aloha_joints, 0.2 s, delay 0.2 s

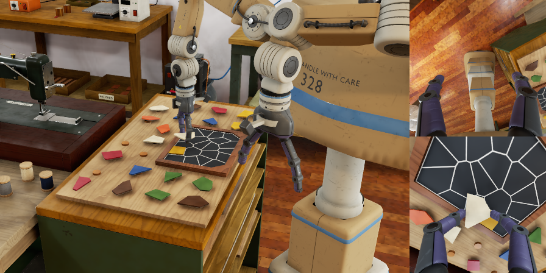R joints 18 111 -92 116 -15 -6 27, 50 -570 67, 0 -1 -100, 45 89 -1, 44, tips 0 -30 146, 0 31 147. L joints 121 -7 -105 87 -73 32 -85, 346 18 303, 0 0 -100, 0 -100 0, 126, tips 0 75 146, 0 -74 147. Torso joints 631. Base. Camera 1090 588 853, -62 -64 -45, -72 69 1
[2.114, -0.121, -1.827, 1.527, -1.267, 0.550, -1.479, 1.00, 0.000, 0.075, 0.146, 0.000, -0.074, 0.147, 0.306, 1.933, -1.613, 2.027, -0.265, -0.103, 0.474, 0.35, 0.000, -0.030, 0.146, 0.000, 0.031, 0.147, 0.631, 0.000, 0.000, 0.000]

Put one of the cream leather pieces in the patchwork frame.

[2.114, -0.122, -1.827, 1.525, -1.267, 0.550, -1.479, 1.00, 0.000, 0.075, 0.146, 0.000, -0.074, 0.147, 0.205, 1.917, -1.811, 2.233, 0.027, -0.323, -0.314, 0.33, 0.000, -0.029, 0.146, 0.000, 0.029, 0.147, 0.631, 0.000, 0.000, 0.000]
